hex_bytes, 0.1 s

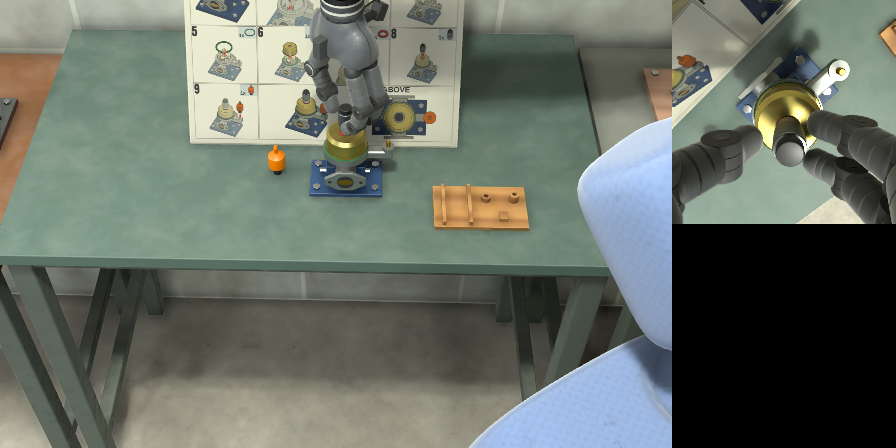R -1 924 1044, 0 100 0, 67 0 -75, 30, tips 0 -27 176, 15 26 178, -15 25 178. Base. Camera 1070, -1 75 66, 100 1 0

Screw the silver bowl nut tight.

7F57FF8037F4801584CDE800800800800800800800800800800800800
